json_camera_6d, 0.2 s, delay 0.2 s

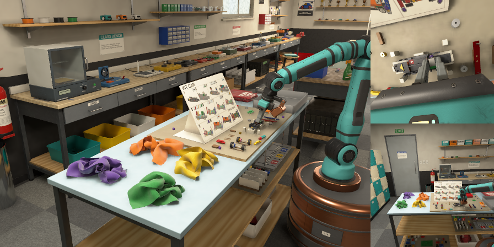R 400 -22 1734, -24 86 45, 53 -28 80, 19. Base. Camera 618, 0 -94 -33
{"arm": {"position": [0.400, -0.022, 1.734], "rotation": [-0.817, -0.430, 0.385, 0.526, -0.279, 0.804], "gripper": 0.019}, "base": [0.000, 0.000, 0.000]}

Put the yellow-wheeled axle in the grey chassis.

{"arm": {"position": [0.399, -0.021, 1.734], "rotation": [-0.817, -0.429, 0.385, 0.525, -0.280, 0.803], "gripper": 0.034}, "base": [0.000, 0.000, 0.000]}
